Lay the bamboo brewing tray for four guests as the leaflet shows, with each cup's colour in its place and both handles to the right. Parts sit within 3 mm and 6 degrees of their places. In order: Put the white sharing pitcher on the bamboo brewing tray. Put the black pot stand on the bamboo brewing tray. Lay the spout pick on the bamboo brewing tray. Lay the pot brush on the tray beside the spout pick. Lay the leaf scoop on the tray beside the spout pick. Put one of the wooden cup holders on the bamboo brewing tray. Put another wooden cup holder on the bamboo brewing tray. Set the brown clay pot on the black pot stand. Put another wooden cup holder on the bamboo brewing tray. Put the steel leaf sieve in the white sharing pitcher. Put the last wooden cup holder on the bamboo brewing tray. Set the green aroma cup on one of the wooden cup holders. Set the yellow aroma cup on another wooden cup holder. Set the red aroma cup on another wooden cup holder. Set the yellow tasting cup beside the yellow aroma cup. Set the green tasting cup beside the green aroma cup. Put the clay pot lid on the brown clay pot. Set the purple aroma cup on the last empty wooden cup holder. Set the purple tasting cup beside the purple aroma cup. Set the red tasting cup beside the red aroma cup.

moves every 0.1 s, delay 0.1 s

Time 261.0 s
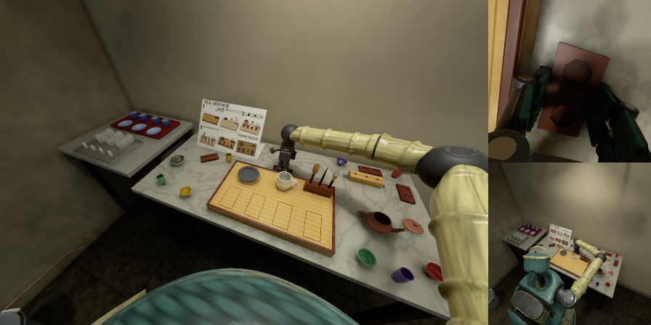C542 R554660410500600500538500592054e627570320

R500481500
R499478500
R498476500e500489499
R496477499499501500500e500490498
R486478496500506500500e496489501
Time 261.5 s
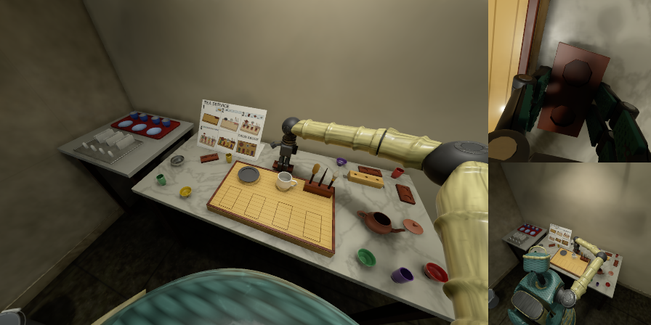C542 R554651410500600500538500592054e628566319

R474479493500512500500
R462484490500518500500
R456488488500521500500e480488511
R452492487499523500500e477491512
R453493486499524500500e476491512
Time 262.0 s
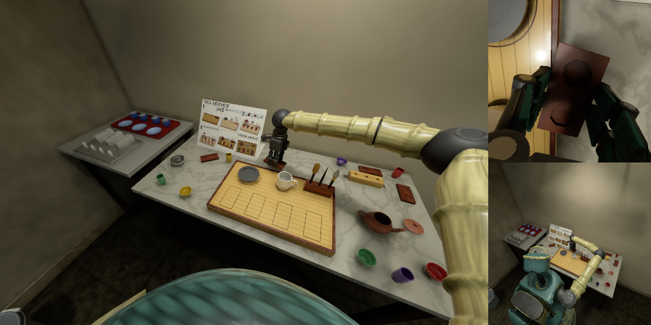C542 R538640406500600500561500580054e621558322

R455494481500524500500e478489510
R459495477500525500500e482488507
R465497471500526501500e490491503
R473498466500527501500e495489500
R482499460500527500500e502487496
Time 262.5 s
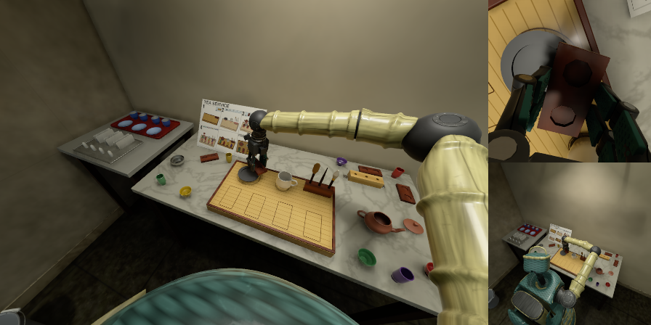C542 R515638394500600500590500543054e611552327

R490500455499526500500e508487493
R498502452499525501500e514487489
R504503451499524501500e517487487
R507504451499523500500e517489487
R507505453499522500500e516490488
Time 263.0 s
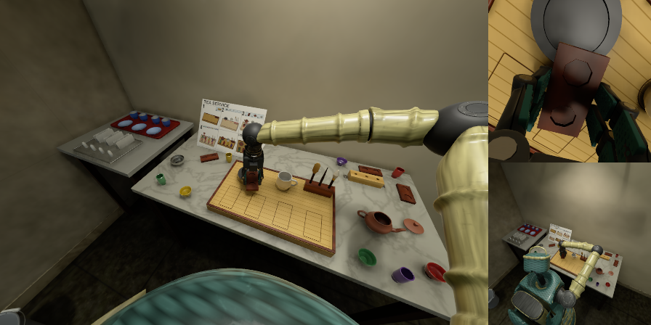C542 R510638370500600500600500494054e615544322

R506508459499518500500e512494491
R505509468499514500500e510496493
R504510480499509500500e505501497
R502510490499505500500e504503499
R501506496
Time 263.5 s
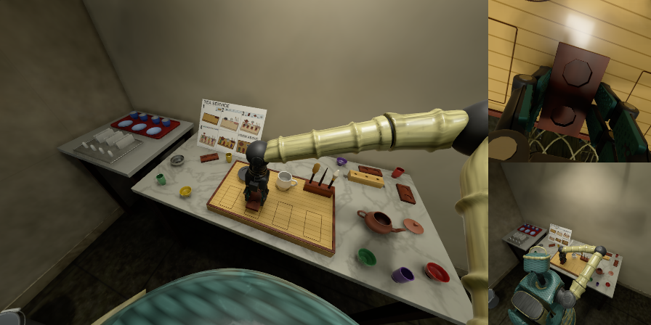C542 R513643350500600499593500464054e621541318

R500502499500501500500
hold
hold
R499504500
R499509500
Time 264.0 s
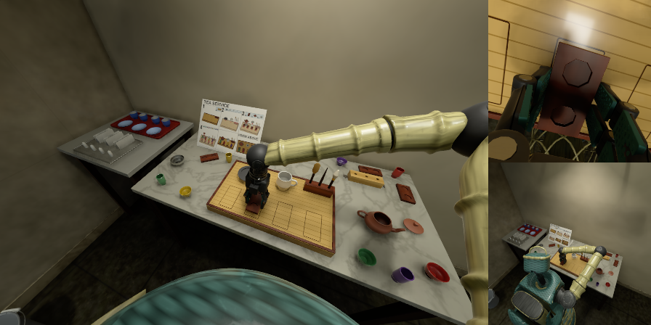C542 R513644349500600499592500462054e621542318

R499510500
R499508500
R500507500e500506502
R500506500e500507502
hold
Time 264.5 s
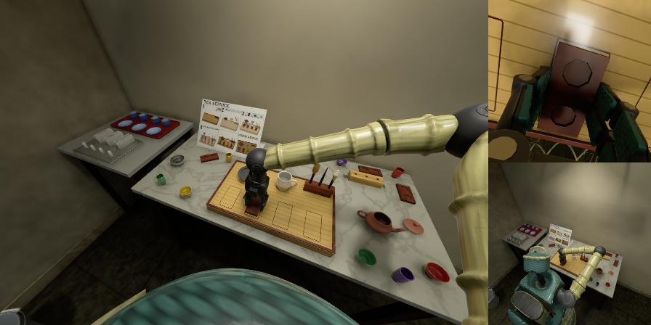C542 R513649349500600499592500462054e620544320

hold
hold
R500501500500500500512
hold
hold
hold
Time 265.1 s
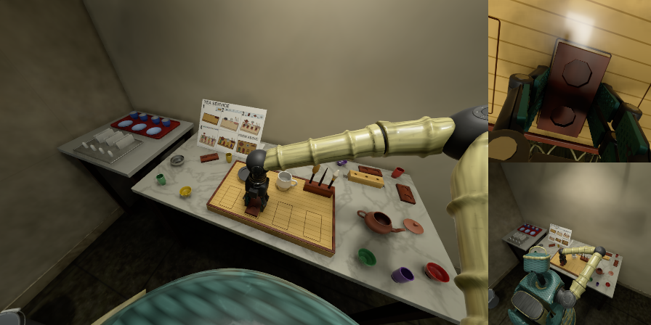C542 R513650349500600499592500462064e620545320

hold
hold
R500493500
R502485499
R512480497e513489488
R525479494e525490480
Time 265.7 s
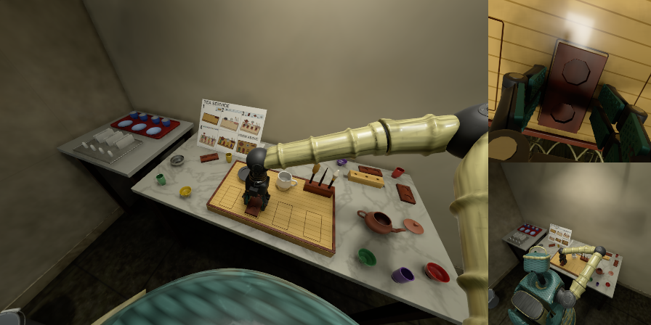C542 R513647349500600499592500462066e621543319

R542483491e537491470
R554489488500500500506e546494461
R559493486e548498456
R560495486e547500453
R561496486e545502450
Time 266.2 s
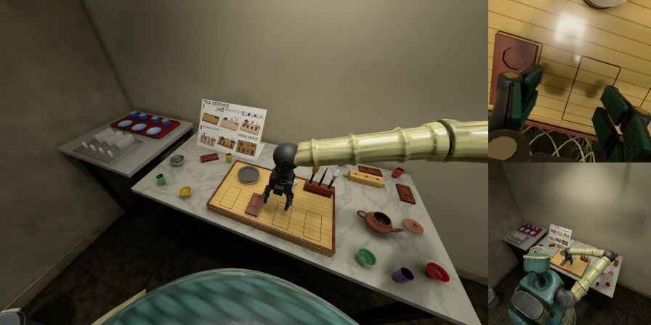C542 R537639344499600500593500462072e642539301

R561496486e541503448
R562496485e539504445
R562497486e535506444
R561497487500501499500e532508443
R561497489e528510444
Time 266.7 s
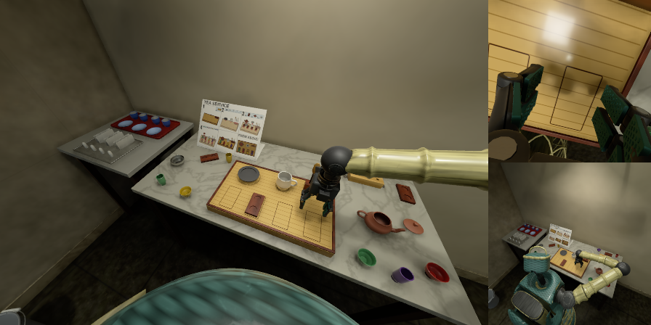C542 R571637336499600500593501462072e665542271

R562497492e523510447
R562498496e519512451
R563498502e514512458
R563499507e510510466
R562500512499501499500e507509475
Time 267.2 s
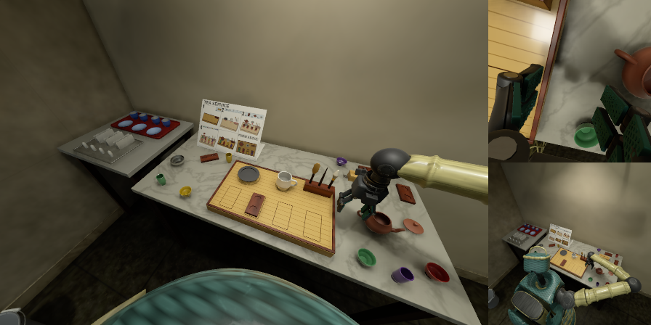C542 R605636333499600500592501461072e678548241

R560501517e505508484
R559502521e503506492
R558502524e501504499
R558502527e500504505
R557502529e499503510
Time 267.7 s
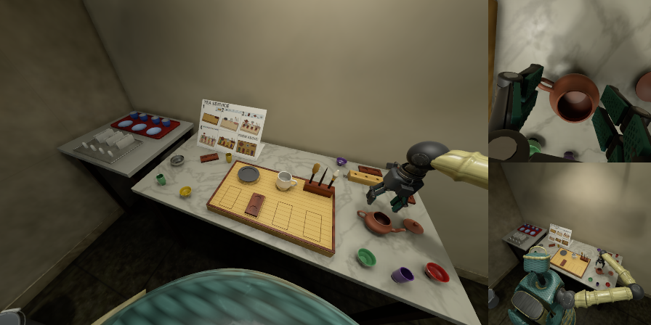C542 R638636343499600499592501461072e680552233

R556502529e498502514
R555503529e497503518
R555503530e496504521
R555506529e495505524
R555510528e494506527
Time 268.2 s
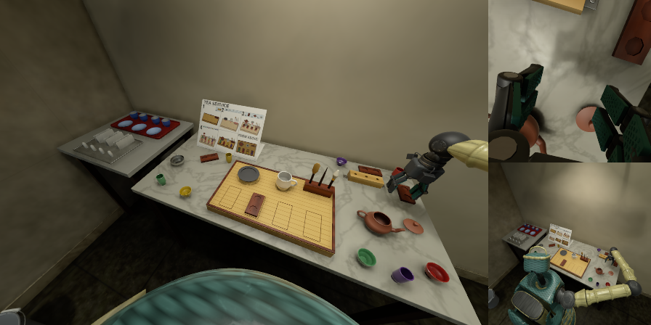C542 R669638358499600498592501461072e679554241

R551514527501501499500e494511527
R541519522
R529524516
R516521509
R506516504
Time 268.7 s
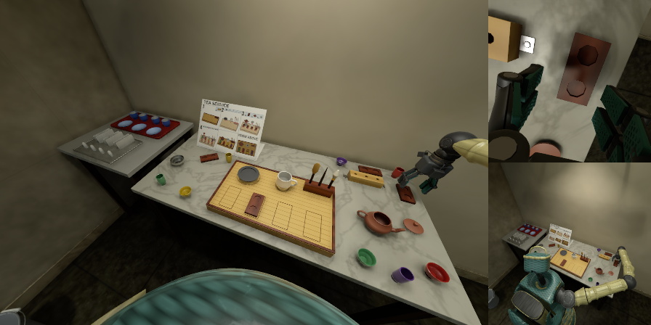C542 R694647370498600499592501460072e676560255

R501508502
hold
hold
hold
R501504501
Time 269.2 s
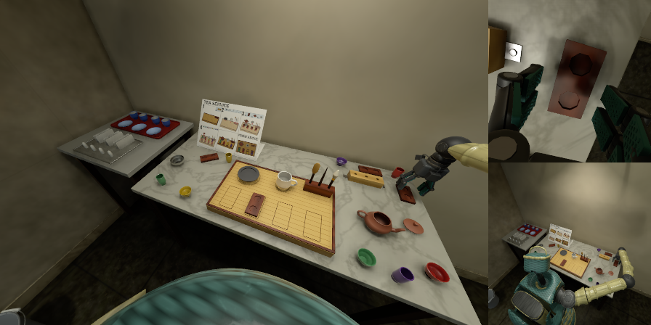C542 R696652371499600499592500460072e675562257

R504510502
R504514502
R503516501e500511502
R501514500
R500510499
